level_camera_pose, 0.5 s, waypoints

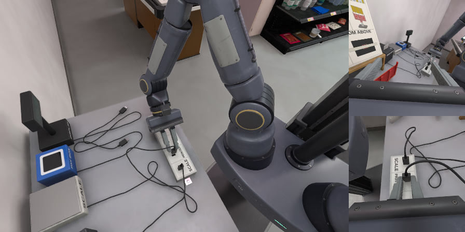R 24 580 275, 31 69 -65, -91 0 -42, 17. L 189 366 -159, -78 16 60, 58 -17 80, 110. Base. Camera 649, 4 82 57, 100 -5 0
R506645319531569435409500458017 L547592210422516560558483580110 B500500500

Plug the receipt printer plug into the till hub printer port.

R506645319531569435409500458000
